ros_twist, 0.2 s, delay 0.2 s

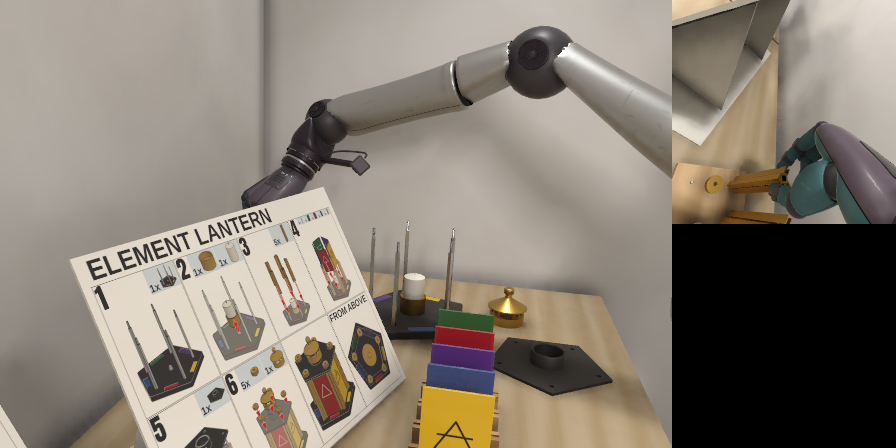R 745 -130 936, 19 -8 -98, 43 90 1, 6, tips 16 32 124, 17 61 125, 6 45 62, -10 42 56, -22 42 51. Base. Camera 432 821 1255, 20 -94 -26, -98 -21 3

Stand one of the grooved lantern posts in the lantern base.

twist: {linear: {x: -0.003, y: -0.002, z: 0.138}, angular: {x: 0.00, y: 0.02, z: -0.30}}
gripper: {position: 0.000}
thumb: {thumb_x: 0.000, thumb_y: 0.000, thumb_z: 0.000}
index: {index_x: 0.000, index_y: 0.000, index_z: 0.000}
middle: {middle_x: 0.000, middle_y: 0.000, middle_z: 0.000}
ring: {ring_x: 0.000, ring_y: 0.000, ring_z: 0.000}
little: {little_x: 0.000, little_y: 0.000, little_z: 0.000}
cmd_vel: {linear: {x: 0.000, y: 0.000}, angular: {z: 0.00}}
